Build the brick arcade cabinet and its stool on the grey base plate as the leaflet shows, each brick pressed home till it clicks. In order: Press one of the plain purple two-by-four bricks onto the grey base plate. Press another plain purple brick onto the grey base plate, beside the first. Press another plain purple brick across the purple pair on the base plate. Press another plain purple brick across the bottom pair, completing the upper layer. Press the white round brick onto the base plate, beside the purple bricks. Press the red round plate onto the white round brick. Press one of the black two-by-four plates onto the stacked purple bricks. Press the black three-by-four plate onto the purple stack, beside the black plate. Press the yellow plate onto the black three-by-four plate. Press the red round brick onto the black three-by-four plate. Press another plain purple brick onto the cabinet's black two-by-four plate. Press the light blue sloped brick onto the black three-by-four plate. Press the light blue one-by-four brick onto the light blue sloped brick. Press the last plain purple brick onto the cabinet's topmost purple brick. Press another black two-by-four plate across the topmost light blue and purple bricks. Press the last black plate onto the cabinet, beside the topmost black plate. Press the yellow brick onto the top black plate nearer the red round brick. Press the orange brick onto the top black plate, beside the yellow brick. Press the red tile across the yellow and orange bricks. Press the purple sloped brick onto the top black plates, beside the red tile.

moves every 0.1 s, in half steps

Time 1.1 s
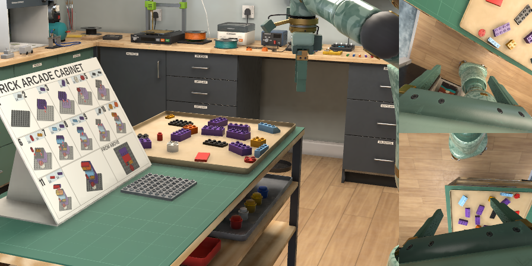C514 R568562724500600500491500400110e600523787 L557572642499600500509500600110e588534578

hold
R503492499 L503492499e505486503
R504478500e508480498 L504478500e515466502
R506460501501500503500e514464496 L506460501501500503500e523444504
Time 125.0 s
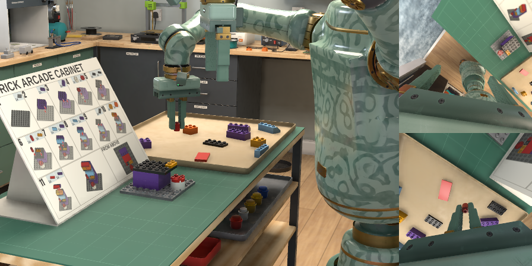C514 R483604660500600499410499457015e515537727 L506550553499600500483500599110e560505505

R514486388498464499500
R507486388500464500500
R501488390500462500500
R495492389497462501500
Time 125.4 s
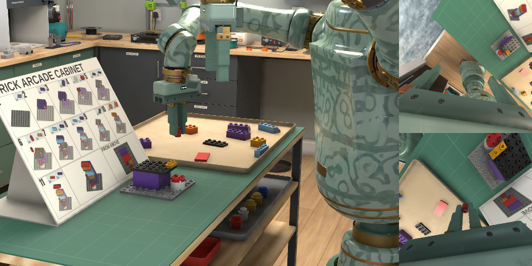C514 R484601636501600500425500434015e505534707 L506550553499600500483500599110e560505505

R492496389497462501500
R488498389499462502500
R485500390499464502500
R483502398497466501500
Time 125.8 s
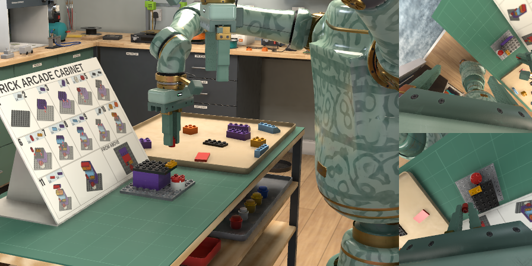C514 R481601612501600500446500416015e500533684 L506550552499600500483500599110e560505505

R483504409497468501500
R486508428499474502500
R490514446499482502500
R492518465499490502500
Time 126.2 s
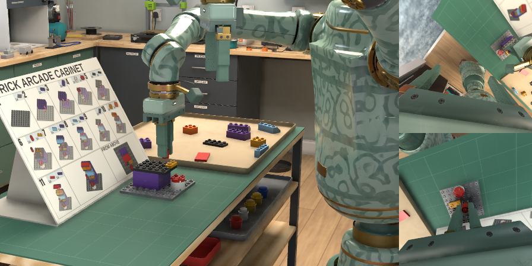C514 R479604598501600500461500408015e501536667 L506550552499600500483500599110e560505505

R494516483499494502500
R496508495
hold
hold
hold
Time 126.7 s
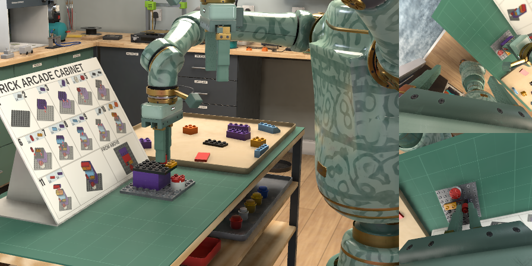C514 R478605596500600499463499407015e501537664 L506550553499600500483500599110e560505505

R500506500
R500510500499500502500
R503512499
R502510501
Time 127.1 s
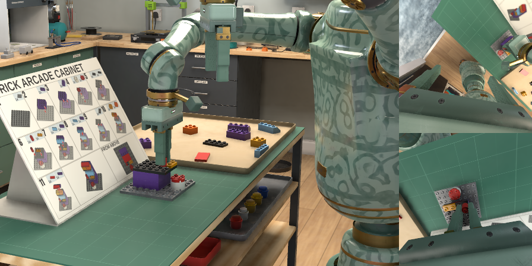C514 R478607596500600499463499407015e501538664 L506550553499600500483500599110e560505505

R502508501
R500504500
R500504500
R500506500
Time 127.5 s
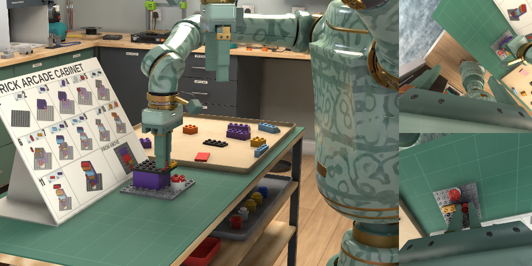C514 R478609596500600499463499407015e501539664 L506550553499600500483500599110e560505505

R502504501
hold
hold
R502504501
R503506499
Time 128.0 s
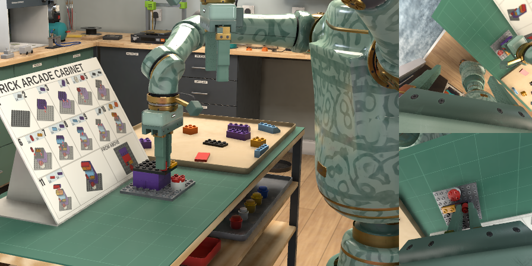C514 R478609596500600499463499407015e501540664 L506550553499600500483500599110e560505505

R501508498
R500508500
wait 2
R500504500
R502500501
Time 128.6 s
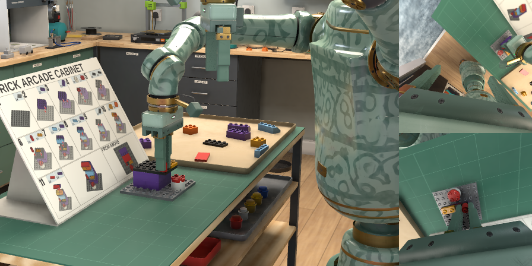C514 R478610596500600499463499407015e501540664 L506550553499600500483500599110e560505505

hold
hold
R500500500
hold
R500500500500500500510
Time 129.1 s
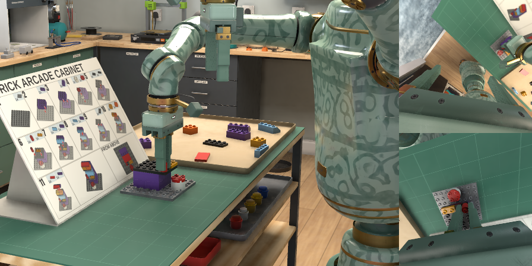C514 R478610596500600499463499407015e501540664 L506550553499600500483500599110e560505505

R500500500500500500507
hold
hold
R502496501
R502484501
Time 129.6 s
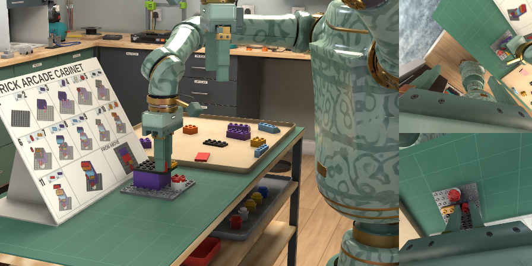C514 R478610596500600499463499407022e501540664 L506550553499600500483500599110e560505505

R501472503
R504460514500504500500
R507454532500508500500
R511464564500516500500
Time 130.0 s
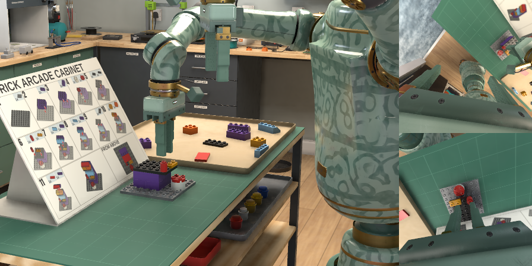C514 R479601601499600499459498409022e501535668 L506550552499600500483500599110e560505505

R515478594500524500540
R514492607501528498540
R513498609501530498540
R509500609501530498526
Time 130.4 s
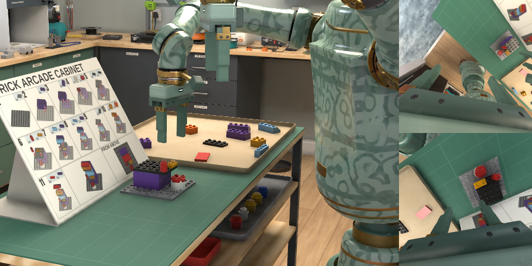C514 R482600623499600498441498419075e501532690 L506550553499600500483500599110e560505505

R504500609501530498500
R496506611503530499500
R490512610503530499500
R485518607501530498500
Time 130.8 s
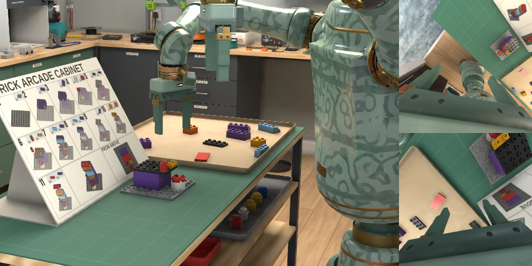C514 R480601646499600499425499434078e506532710 L506550553499600500483500599110e560505505

R479520605501530498500
R471520603501530498500
R465518600503530499500
R458518596503528499500
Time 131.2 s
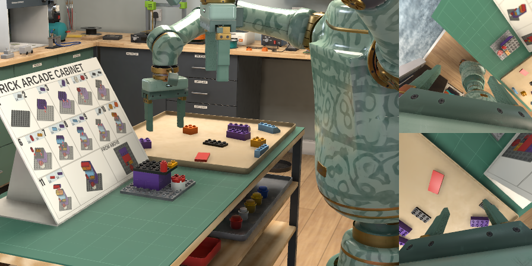C514 R474606668500600500412500452078e514535725 L506550553499600500483500599110e560505505

R452520592502528501500
R444520576502526501500
R441520558502524501500
R444522537500518500500
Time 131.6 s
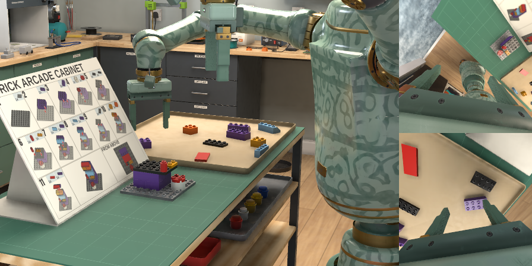C514 R462610683500600500405500469078e516538729 L506550553499600500483500599110e560505505

R452524519500514500500
R466520506502508501500
R481516501
R494508499501502503500
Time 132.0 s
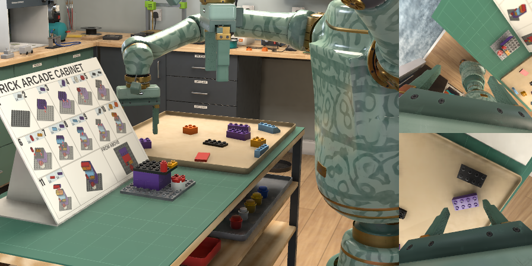C514 R455615685500600500403500474078e513541725 L506550553499600500483500599110e560505505

hold
hold
hold
R501506498
R501516498498500499500
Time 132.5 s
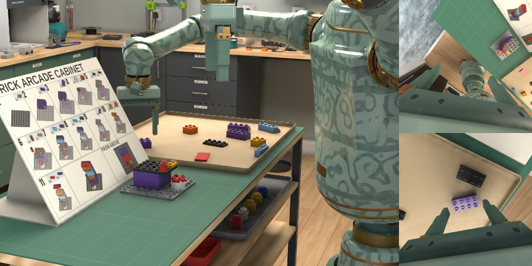C514 R455615685500600500403500475078e513542725 L506550553499600500483500599110e560505505

R501524498
R501526498
R501522498
R502516501
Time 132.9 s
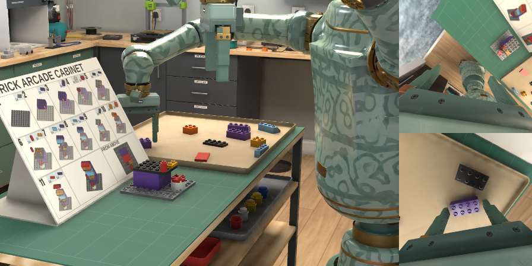C514 R455620684500600499403500475078e513544724 L506550553499600500483500599110e560505505

R502510501
hold
hold
R500500500500500500460
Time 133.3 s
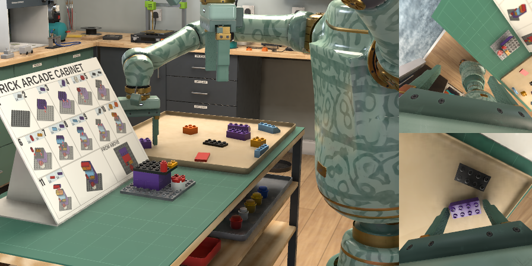C514 R455622685500600499403500475078e513545724 L506550553499600500483500599110e560505505

R500500500500500500460
R501498498500500500460
R503498499499500502490
R502496501499500502490
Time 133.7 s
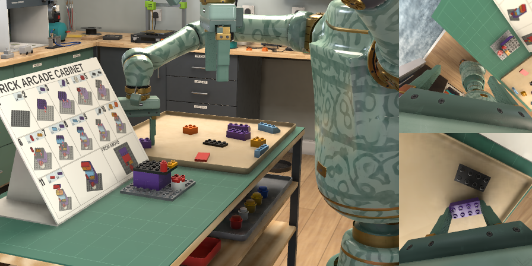C514 R455622684500600499403500475063e513545724 L506550553499600500483500599110e560505505

R502490501500500500490
R500478500
R500462500
R502454501
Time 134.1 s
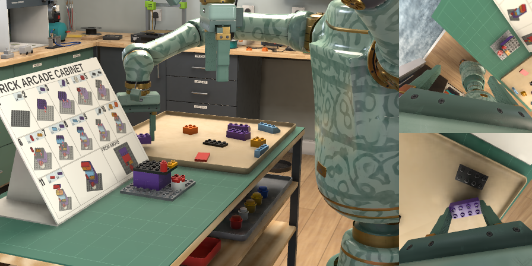C514 R455617684500600499403499475063e513543725 L506550553499600500483500599110e560505505

R502466501
hold
hold
hold
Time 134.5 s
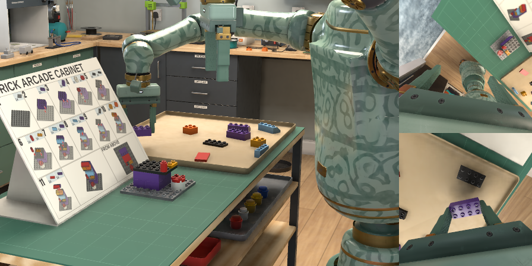C514 R455613685500600499403500475063e514541725 L506550553499600500483500599110e560505505

R508490498500498500500
R516478496500496500500
R528472491500488500500
R541470485500480500500
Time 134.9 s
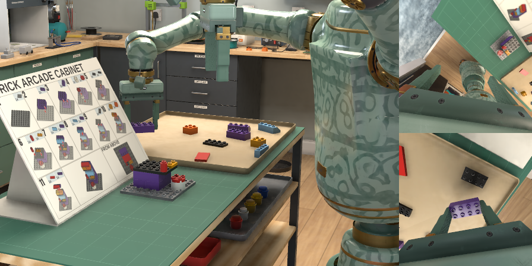C514 R459610683500600499404499471063e515539727 L506550553499600500483500599110e560505505

R554470478500472500500
R561470475501466498500
R565472471499462497500
R565474468499462497500
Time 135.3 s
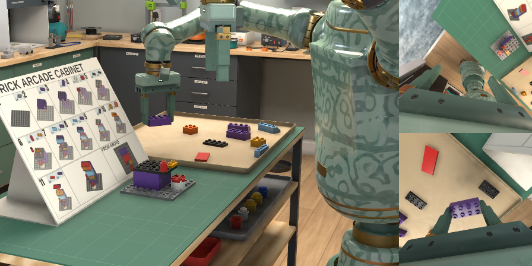C514 R471604678499600499414499449063e519536731 L506550553499600500483500599110e560505505

R560478463498464499500
R554484458500464500500
R540488451501466498500
R524492449501470498500
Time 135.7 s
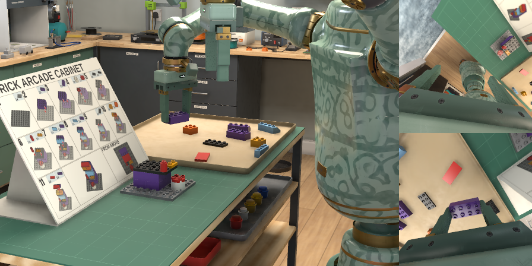C514 R482600669500600500430499428063e519533731 L506550553499600500483500599110e560505505

R510496455498476499500
R500498463498480499500
R496498475500486500500
R497498482500492500500
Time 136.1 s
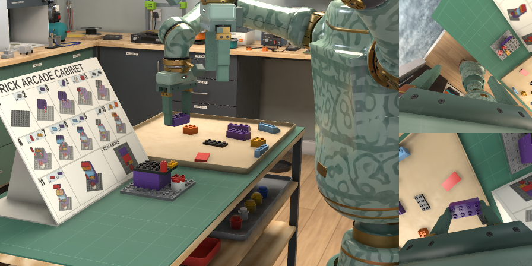C514 R482599661500600500442500419063e515532725 L506550553499600500483500599110e560505505

R499498490
hold
hold
hold
B502504497
